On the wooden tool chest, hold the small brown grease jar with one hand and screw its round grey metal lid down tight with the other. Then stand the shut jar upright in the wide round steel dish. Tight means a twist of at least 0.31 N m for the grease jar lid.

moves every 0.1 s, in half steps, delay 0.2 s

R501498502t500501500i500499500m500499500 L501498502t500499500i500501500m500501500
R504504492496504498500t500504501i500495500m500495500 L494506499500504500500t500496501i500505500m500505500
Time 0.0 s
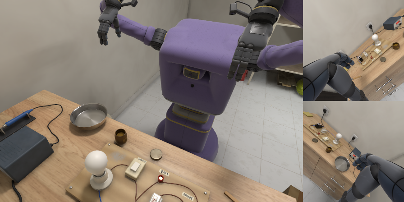C538 R458559432499600500453500412083t517489604i526592607m507592607e441555511 L560551357500600499547501588082t517511604i526408607m507408607e640540375

R508516480488510493500 L481520493500512500500
R511530466481518489500t500504501i500499500m500499500 L466536489500522500500t500492501i500505500m500505500
R512540453474524486500t500510502i500496501m500498500 L454548485500528500500i500505500m500505500
R514550442467530483500t500502500i500498500 L443558480501534502500i500505500m500505500
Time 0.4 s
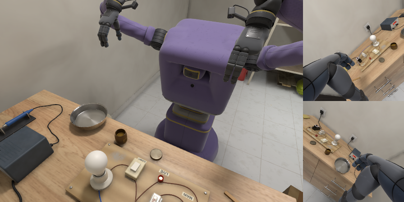C538 R459563428504600492447495416079t517493605i526588607m507588607e440557511 L556556356501600499555500584078t517506605i526413607m507413607e638542373

R517558436463534481500 L437566477501538502500t500494501i500504500m500503500
R518560433462536479500 L434570477498540501500t500484501i500512500m500506500
R519560432462536479500t500498500 L432572478498540501500t500501500i500501500m500501500
R519562432461536481500 L432572478501540502500e453544483
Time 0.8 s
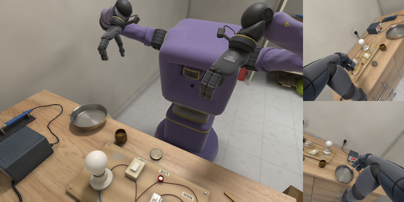C538 R463575414512593465427485433075t517495605i526586607m507586607e438562508 L542570351501600499575500566063t517497606i526419607m507419607e631551368

R518564430461536481500 L434570477501540502500
R519562432461536481500e498516425 L434568477501540502500t500504499
R521562431461534481500 L434570477499540503500
R521560431461534481500 L434572477499540503500
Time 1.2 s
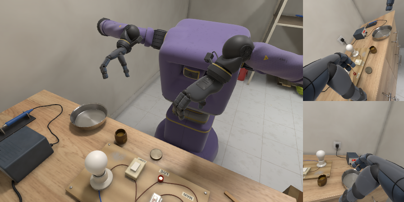C538 R467589398513577438410482460076t517494606i526586607m507586607e437565495 L527586345500600500592500540067t517501606i526418607m507418607e620561365

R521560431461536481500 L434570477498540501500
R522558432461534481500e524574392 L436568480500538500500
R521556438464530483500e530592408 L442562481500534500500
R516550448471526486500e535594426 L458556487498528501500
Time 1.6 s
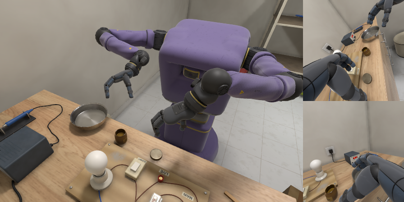C538 R472602382505555416401490488076t517495606i526586607m507586607e440576473 L512602339500600500599500512068t517502605i526418607m507418607e603572366

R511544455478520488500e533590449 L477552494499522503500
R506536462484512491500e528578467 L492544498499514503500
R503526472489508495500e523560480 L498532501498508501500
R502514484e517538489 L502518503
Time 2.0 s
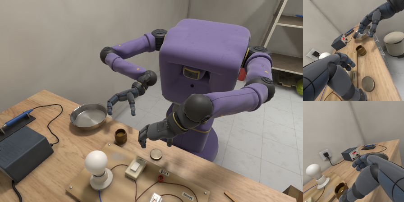C538 R474612371496540408400499504076t517495606i526586607m507586607e447595462 L506613337500600500600500495068t517502605i526418607m507418607e592579370

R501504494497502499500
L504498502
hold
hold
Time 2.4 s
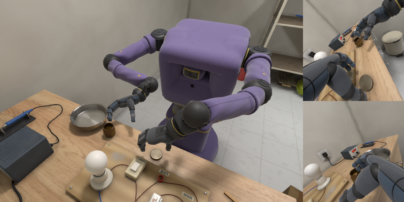C538 R474614369494537407400500506076t517495606i526586607m507586607e449600461 L506616337500600500600500493068t517502605i526418607m507418607e591580370

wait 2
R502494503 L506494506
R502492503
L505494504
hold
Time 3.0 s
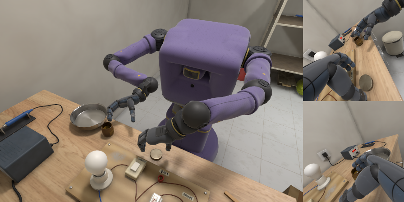C538 R474614369494537407400500506076t517495606i526586607m507586607e449600461 L506616337500600500600500493068t517502605i526418607m507418607e592580370

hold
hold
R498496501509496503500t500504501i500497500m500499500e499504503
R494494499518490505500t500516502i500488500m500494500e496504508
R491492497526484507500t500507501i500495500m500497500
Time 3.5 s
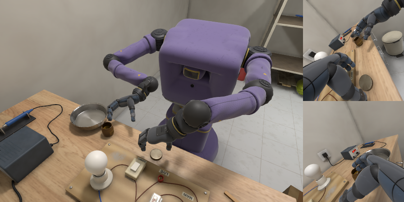C538 R474614369495538408400500506076t517495606i526586607m507586607e449600461 L506616337500600500600500493068t517502605i526418607m507418607e592580370

R488488496533482509500t500519501i500486500m500493501
R485486496539478512500t500493498i500503500m500503500
R485488496542476513500
R484486494545476513500
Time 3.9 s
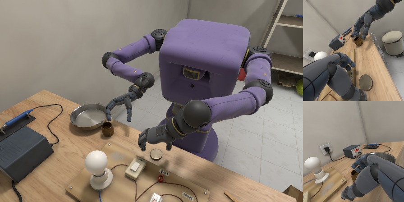C538 R471613368502557418400493493054t517509608i526578607m507578607e446595463 L506616337500600500600500493068t517502605i526418607m507418607e592580370

R486486493545476513500
R486486493545476513500
R486488493545476513500e508458483
R486488493544474512500e512458478
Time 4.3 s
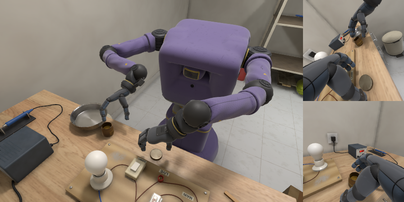C538 R468612367507581442405489472070t517498605i526583607m507583607e446586462 L506616337500600500600500493068t517502605i526418607m507418607e592580370

R487488492544474512500
R488492493542478513500
R488492493539480512500
R487492494533482509500
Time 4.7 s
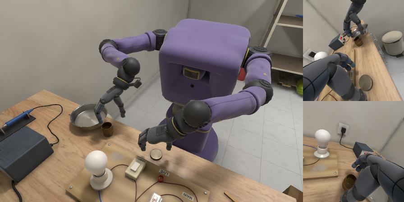C538 R464611366507596473413492452070t517497605i526583607m507583607e449578457 L506616337500600500600500493068t517502605i526418607m507418607e592580370

R487494494524484508500
R488498496519488507500
R493498497512494504500
R497496499507498503500
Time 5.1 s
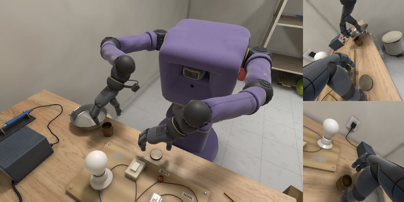C538 R461610365501600496420498440070t517497605i526583607m507583607e452574452 L506616337500600500600500493068t517502605i526418607m507418607e592580370

hold
hold
hold
hold
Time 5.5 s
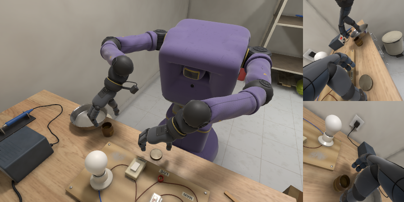C538 R460610364500600500421500439070t517497605i526583607m507583607e453574451 L506616337500600500600500493068t517502605i526418607m507418607e592580370

hold
R501500502
hold
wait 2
R501510502t500506500i500495500m500495500
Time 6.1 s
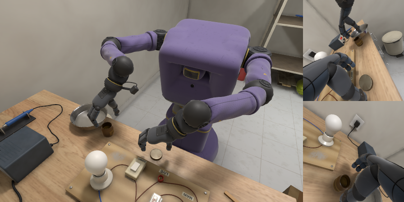C538 R460611364500600500421500439070t517497605i526583607m507583607e453574451 L506616337500600500600500493068t517502605i526418607m507418607e592580370

R497526499
R496536498
R497536499t500504501i500498500m500499500e502516496
R498534501t500513500i500492499m500496499
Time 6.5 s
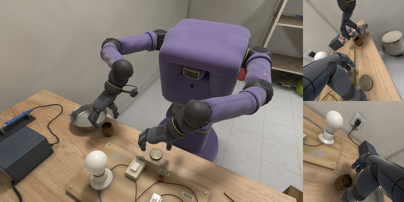C538 R459616364500600500421500439060t517503605i526579607m507579607e453577451 L506616337500600500600500493068t517502605i526418607m507418607e592580370

R498528501t499500500i500498500m500498500
R501522502t500497500
R501514502
R501506502i500501500m500501500
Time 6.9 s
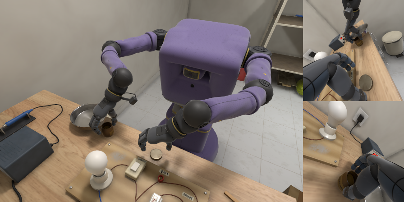C538 R459623364500600500421500439054t516506606i526576607m507576607e452580451 L506616337500600500600500493068t517502605i526418607m507418607e592580370

hold
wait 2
Rt500510500i500488500m500488500 Lt500504500i500496500m500496500
hold
Ri500488500m500488500
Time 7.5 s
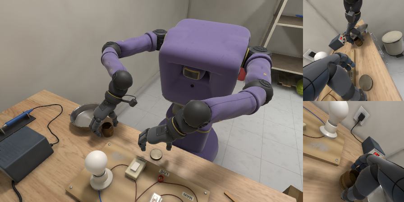C538 R459624364500600500421500439058t517503606i526577607m507577607e452580452 L506616337500600500600500493068t517502605i526418607m507418607e592580370

Rt500499500
Rt500495500i500501500m500494500
Rt500498500i500499500m500497500
Rt501515498i500491497m500495498
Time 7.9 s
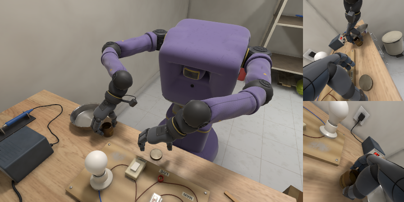C538 R459624364500600500421500439041t516508606i526565607m507565607e452580452 L506616337500600500600500493075t517506605i526415607m507415607e592580370

Rt502530494i500481493m500490497
Rt504540488i500474488m500486495
Rt504538489i500475489
R507490503t505539487i500472488m500483495
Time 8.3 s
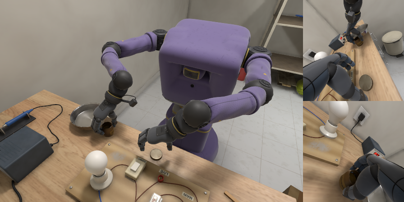C538 R459624364500600500421500439038t516510606i526563606m507563606e452580452 L506616337500600500600500493075t517506605i526414607m507414607e592580370

R511480505500498500500
R518466505500496500500 L503494505
R524456503500494500500 L503492505500502500500
R543462496500486500500
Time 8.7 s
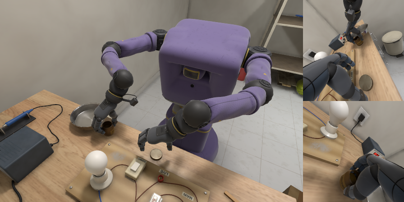C538 R460622364500600501422500438037t515511606i526563606m507563606e452579452 L506616337500600500600500493075t517506605i526414607m507414607e592580370

R564480481500474500500t506538488i500474489m500485495e519490478 L503494505
R577494471500468500500t506537489i500475489e526496471 L503494505
R580498468498466501500t506536490i500475490m500486496e528502469 L505492504
R568506476500470500500t505535490i500476490
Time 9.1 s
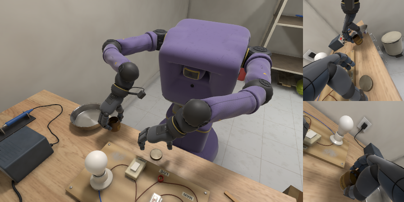C538 R471616362500600500431500428037t515510606i526563606m507563606e456576448 L506615338500600500600500492075t517506605i526414607m507414607e592580370

R551520483500478500500 L503494505
R534528489499486498500t505534491i500476491
R521528496 L503498505
R513520498500496500500
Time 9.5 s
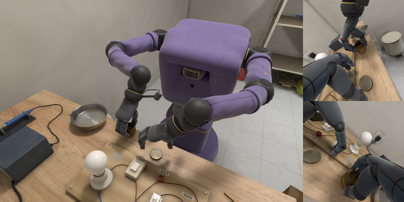C538 R484620356500600500446500416037t516510606i526563606m507563606e459579444 L506614338500600500600500492075t517506605i526414607m507414607e592579370

R509512499t505533491i500477491 L502500503
R504506499m500487496
R501502502t505532492i500478491
hold
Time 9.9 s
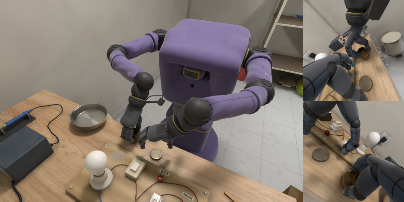C538 R486624356500600500449500414037t516510606i526563607m507563607e460581443 L506614338500600500600500492075t517506605i526414607m507414607e593580369

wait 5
Rt502517498i500488497m500493499
Rt499500500i500501500m500501500
Rt500498500i500502500m500502500
Rt500496500i500504500m500504500
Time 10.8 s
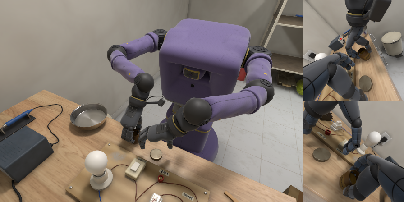C538 R486624356500600500449500414039t516509606i526563607m507563607e460581443 L506614338500600500600500492075t517506605i526414607m507414607e593580370

Rt501493500i500510500m500510500 L502498503
Rt501490499i500516499m500513500
Rt501495500i500512500
Rt500499500i500506500
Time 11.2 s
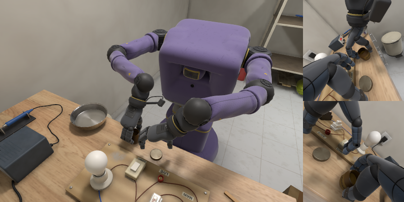C538 R486625356500600500449500414051t516504606i526570607m507570607e460581443 L506614338500600500600500492075t517506605i526414607m507414607e593580370

Rt500502500i500501500
hold
R501486502t500502500
R502464503
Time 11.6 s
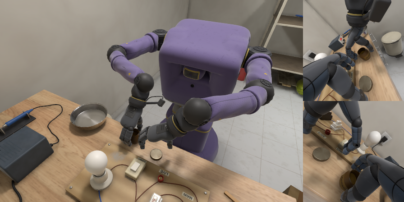C538 R486624356500600500449500414061t517501605i526578607m507578607e460581443 L506614338500600500600500492075t517506605i526414607m507414607e593580370

R501450504495502496500
R498450508491504489500e487484513
R492464513481508479500e471498529
R488482518472510468500
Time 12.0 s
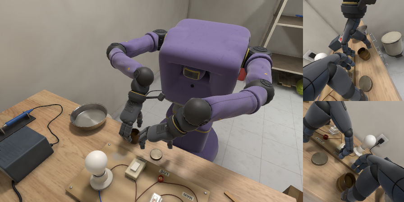C538 R486616356503600497447499415060t517502606i526578607m507578607e459578445 L506614338500600500600500492075t517506605i526414607m507414607e593580370

R484494523468512463500
R484496523466514463500
R487498523464514461500 L502496503
R487498523464514461500
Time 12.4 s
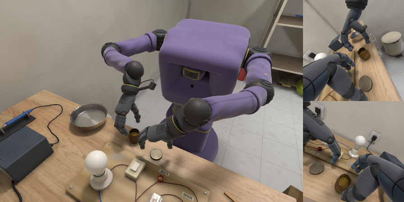C538 R483614359527593473439495421060t517502606i526578607m507578607e449584457 L506614338500600500600500492075t517506605i526414607m507414607e593580369

R486498522464514461500
R486500522464512461500
R487502521467512462500
R489502519469512465500e495544547
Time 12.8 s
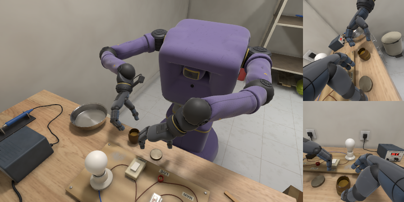C538 R480613364548571448430495429060t517502606i526578607m507578607e443595471 L506614338500600500600500492075t517506605i526414607m507414607e592580369

R491504518473510470500
R491508518476510475500
R491510516482508481500
R493508512488504486500
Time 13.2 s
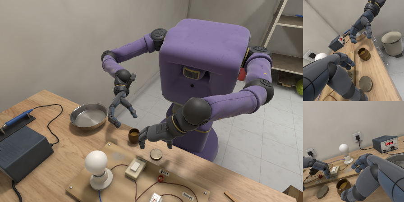C538 R478614367557546432424498435060t517502606i526578607m507578607e442605481 L506614338500600500600500492075t517506605i526414607m507414607e592580370

R498504508492502491500
hold
hold
hold
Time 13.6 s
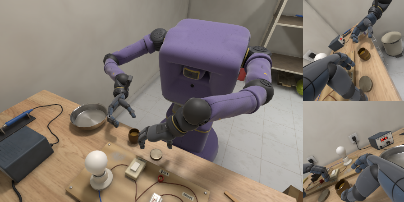C538 R477615369558537428422500437060t517502606i526578607m507578607e443609484 L506614338500600500600500492075t517506605i526414607m507414607e592580370

hold
hold
R502496499
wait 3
R508510494t500503500i500498500m500499500 L504508502t500494500i500505500m500505500
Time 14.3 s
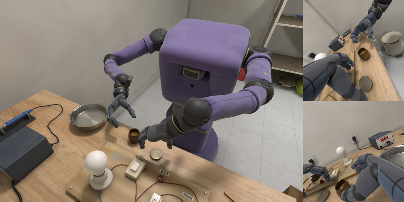C538 R477615368558537428422500437060t517502606i526578607m507578607e443609484 L506614338500600500600500492075t517506605i526414607m507414607e592580370

R516522484t500508501i500495500m500498500 L504520502
R522530478500502500500t500503500i500498500m500499500 L504528502i500505500m500505500
R525532476t500499500i500500499 L504530502t500495500i500505500m500505500
R525530473i500501500 L504530502i500503500m500501500
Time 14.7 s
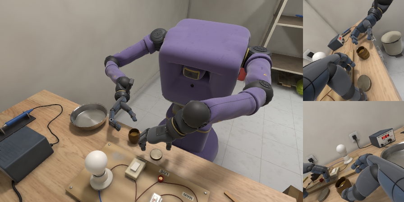C538 R480620365558537428422500437054t517507606i526576607m507576607e445613481 L506619338500600500600500492065t517500605i526419607m507419607e593582369

R525524473 L504528502t500483500i500511499m500506500
R522516478501500502500e516508470 L504522502t500493500i500504500m500502500
R517510482t500499500 L502516503t501483499i500513499m500507500
R511504488 L502510503t500507500i500498500m500498500
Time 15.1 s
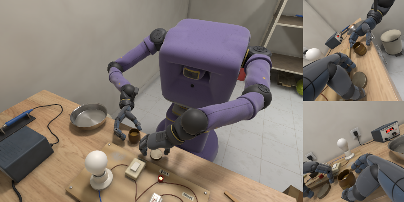C538 R484625360558538428422500438057t517504606i526577607m507577607e449618475 L506625338500600500600500492048t517489606i526425606m507425606e593586369

R510504493 L502506503
L504502502t499512500
R503498501 Lt500506500
Lt500502500
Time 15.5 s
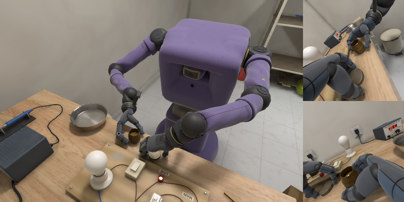C538 R486626358558538428422500438058t516504606i526577607m507577607e451618473 L506627338500600500600500492054t517494606i526424606m507424606e593587370

hold
Rt500505500i500494500m500494500 L502496503t500494500i500506500m500506500
Rt500511500i500488500m500488500 L498496504t500489500i500512500m500512500
Rt500511500i500488500m500488500 L493496504t500489500i500512500m500512500
Rt500510500i500488500m500488500 Lt500491500i500505500m500505500
